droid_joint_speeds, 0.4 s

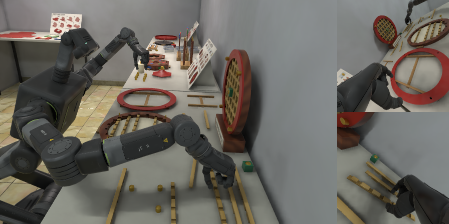R joints 118 51 -82 66 79 -65 15, 739 -386 44, 5 0 -100, 100 4 5, 17, tips 15 25 124, 16 69 125, 6 43 74, -10 40 66, -21 39 60. L joints 142 99 -77 97 120 -94 -30, 401 477 153, 13 -12 -98, -75 64 -18, 41, tips 15 -8 124, 15 -85 126, 6 -44 74, -10 -40 66, -21 -39 60. Torso joints 69. Base. Camera 593 -975 547, -1 91 -42, 100 3 4

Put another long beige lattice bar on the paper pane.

[-0.06, 0.03, 0.00, 0.04, -0.02, 0.05, 0.03, 0.90, 0.000, 0.012, 0.000, 0.000, -0.012, 0.000, 0.000, 0.000, 0.000, 0.000, 0.000, 0.000, 0.000, 0.000, 0.000, 0.00, 0.00, 0.00, 0.00, 0.00, 0.00, 0.00, 0.58, 0.000, 0.000, 0.000, 0.000, 0.000, 0.000, 0.000, 0.000, 0.000, 0.000, 0.000, 0.000, 0.000, 0.000, 0.000, 0.000, 0.000, 0.000, 0.000]
